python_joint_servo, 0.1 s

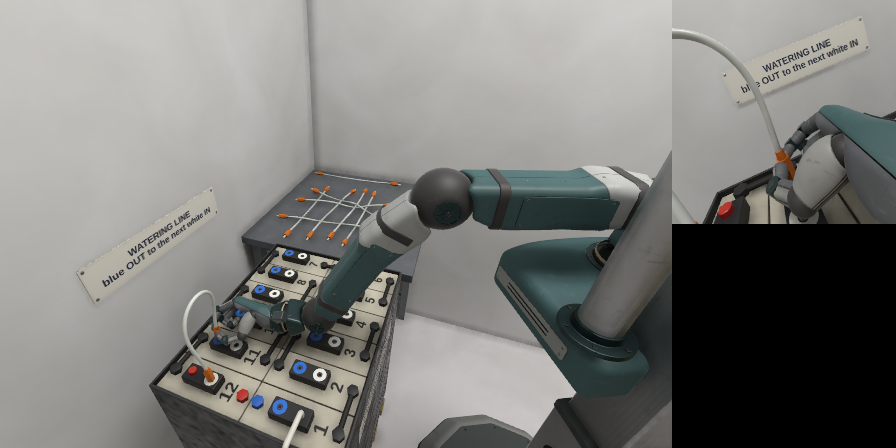R joints -80 82 68 -50 69, 165 773 905, -42 83 -36, 85 50 17, 1, tips 18 35 106, 19 57 108, 7 45 62. Torso joints 745. Base. Camera -311 544 1479, 84 -7 -54, -9 -100 -1
arm.servo_j([-1.388, 1.432, 1.191, -0.867, 1.199])
arm.gripper.move(0.001)
arm.move_thumb(0.018, 0.035, 0.106)
arm.move_index(0.019, 0.057, 0.108)
arm.move_middle(0.007, 0.045, 0.062)
torso.move(0.745)
base.move(0.000, 0.000, 0.000)

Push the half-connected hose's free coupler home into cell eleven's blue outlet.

arm.servo_j([-1.388, 1.439, 1.184, -0.864, 1.199])
arm.gripper.move(0.000)
arm.move_thumb(0.020, 0.058, 0.090)
arm.move_index(0.024, 0.032, 0.087)
arm.move_middle(0.007, 0.044, 0.063)
